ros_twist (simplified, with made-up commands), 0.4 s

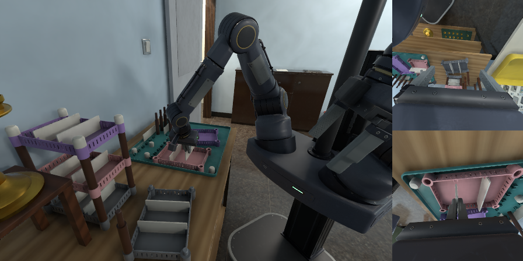R 382 -327 842, -31 -30 -90, 70 -72 0, 3. L 336 157 1104, 29 -29 -91, 71 70 0, 110. Base. Camera 683 299 1273, -43 -79 -43, -88 48 0

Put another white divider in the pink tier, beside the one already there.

right_twist: {linear: {x: 0.001, y: 0.002, z: -0.013}, angular: {x: -0.01, y: -0.01, z: -0.01}}
right_gripper: {position: 0.000}
left_twist: {linear: {x: 0.000, y: 0.000, z: 0.000}, angular: {x: 0.00, y: 0.00, z: 0.00}}
left_gripper: {position: 0.110}
cmd_vel: {linear: {x: 0.000, y: 0.000}, angular: {z: 0.000}}
